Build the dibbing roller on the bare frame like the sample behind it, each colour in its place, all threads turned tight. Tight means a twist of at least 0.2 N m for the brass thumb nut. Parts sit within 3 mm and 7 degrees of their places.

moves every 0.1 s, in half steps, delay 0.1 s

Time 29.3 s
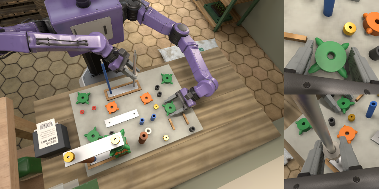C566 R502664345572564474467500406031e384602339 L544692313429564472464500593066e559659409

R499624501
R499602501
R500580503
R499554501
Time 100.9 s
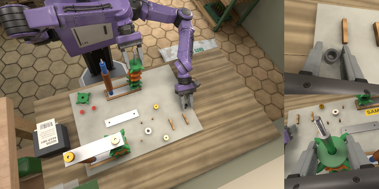C566 R501641343527564428406500465052e408596351 L568691314519564426403500475035e568658438

R500498503
R497490508
R494476517 L500498500
R485448528500494500500 L499488501
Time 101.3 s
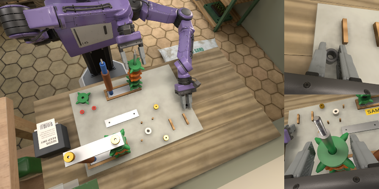C566 R501641343527565429406500465066e408596351 L568691314519564426403500475023e568658438

R475424534501488501500 L497472503
R462400532504476502500 L488448505500506500500
R452390522506466503500 L476426509500512500500
R447390508507456505500 L455408517500522500500
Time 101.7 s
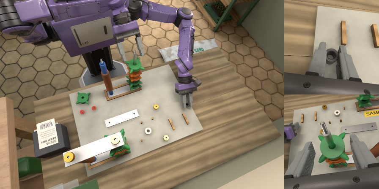C566 R497630348531565431409500459066e403593353 L568687315519565426403500475023e568657439

R448398497508452506500 L437396523500532500500
R447410487508452506500 L424390530500538500500e502476517
R446422479507452505500 L418388532500542500500e502478511
R440440471505452506500 L414388533500544500500e501482504
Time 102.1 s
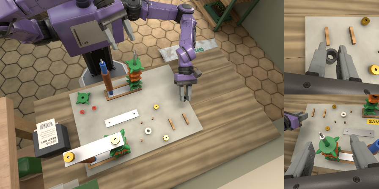C566 R489613349546569444422500437066e388593349 L559671318508564424400500490023e569652441

R435454462505450506500 L412390535500544500500
R432468454505450506500 L411390536500546500500
R428480446504450504500 L412390538500546500500
R426492441503452506500 L412390538500546500500
